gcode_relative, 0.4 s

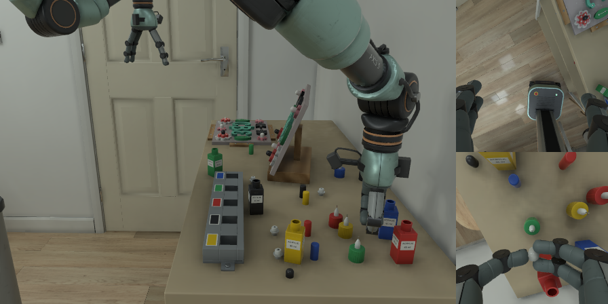R 294 -578 68, 0 -1 -100, 97 23 0, 4, tips 0 -12 129, 12 9 130, -12 8 130. L 578 186 286, 0 0 -100, 0 -100 0, 126, tips 0 75 145, 12 -74 147, -12 -74 147. Base. Camera -346 -687 420, 80 50 -33, 53 -85 0

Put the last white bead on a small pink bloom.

T1 G91 G1 X-28.6 Y84.8 Z17.4 A-0.1 B0.1 C0.5 S0.0
T1 M100 (thumb) 0.0 0.7 -1.0
T1 M100 (index) 0.0 -1.2 -0.7
T2 G91 G1 X-0.3 Y0.2 Z0.1
